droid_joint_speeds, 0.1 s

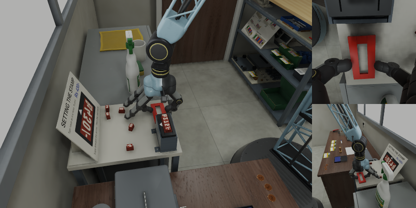R joints 19 55 -8 99 15 25 -17, 679 -289 10, 3 -1 -100, 94 -34 3, 44, tips 0 -36 158, 30 119 162, 0 31 161, -30 124 157. Torso joints 603. Camera 931 253 598, -30 -67 -68, -91 41 -1

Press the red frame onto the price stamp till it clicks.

[-0.01, -0.06, -0.01, 0.03, -0.01, 0.03, 0.01, 0.82, 0.000, 0.000, 0.000, 0.000, -0.030, 0.020, 0.000, -0.023, -0.008, 0.000, -0.050, 0.040, 0.000]
